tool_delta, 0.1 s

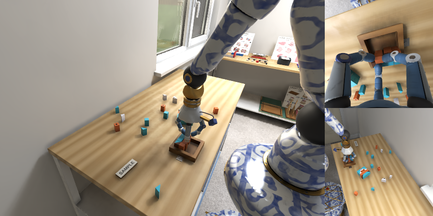R 126 440 509, 5 100 -1, -96 4 -26, 19, tips 0 -19 133, 14 8 132, -15 8 132. Base. Camera 489, 3 52 85, 100 -5 0

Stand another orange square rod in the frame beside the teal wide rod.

R500504506500500500496t500502499i498499499m501498499
